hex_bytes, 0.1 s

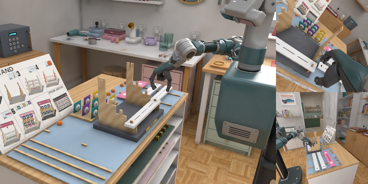R 129 478 1146, 4 100 -2, -89 4 46, 52, tips 15 13 124, 23 80 125, 6 80 125, -10 40 66, -21 39 60. Base. Camera 624, 2 40 92, 100 -4 0

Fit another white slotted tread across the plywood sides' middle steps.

78F8288797DE7EC800760800800800800800800800800800800800800800800800800800800
